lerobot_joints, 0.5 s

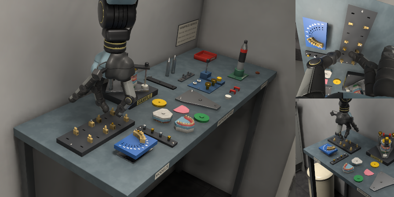R joints -48 76 -21 94 62 24 -43, 601 334 89, -1 0 -100, 90 44 -1, 22, tips 0 -24 175, 30 118 163, 0 22 178, -30 120 162. Torso joints 860. Camera -159 841 589, 68 -57 -45, -60 -79 9
{"j1.pos": -48.5, "j2.pos": 76.0, "j3.pos": -21.4, "j4.pos": 93.8, "j5.pos": 61.9, "j6.pos": 23.8, "j7.pos": -43.1, "grip.pos": 15, "thumb_x.pos": 0.0, "thumb_y.pos": -23.8, "thumb_z.pos": 175.4, "index_x.pos": 30.3, "index_y.pos": 118.2, "index_z.pos": 162.6, "middle_x.pos": 0.0, "middle_y.pos": 21.8, "middle_z.pos": 177.8, "ring_x.pos": -30.3, "ring_y.pos": 119.5, "ring_z.pos": 161.7, "t1.pos": 859.5}

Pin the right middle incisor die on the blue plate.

{"j1.pos": -48.2, "j2.pos": 84.3, "j3.pos": -26.1, "j4.pos": 80.9, "j5.pos": 60.9, "j6.pos": 29.9, "j7.pos": -28.6, "grip.pos": 15, "thumb_x.pos": 0.0, "thumb_y.pos": -23.6, "thumb_z.pos": 175.4, "index_x.pos": 30.3, "index_y.pos": 122.6, "index_z.pos": 158.5, "middle_x.pos": 0.0, "middle_y.pos": 21.2, "middle_z.pos": 178.0, "ring_x.pos": -30.3, "ring_y.pos": 125.4, "ring_z.pos": 156.1, "t1.pos": 859.3}
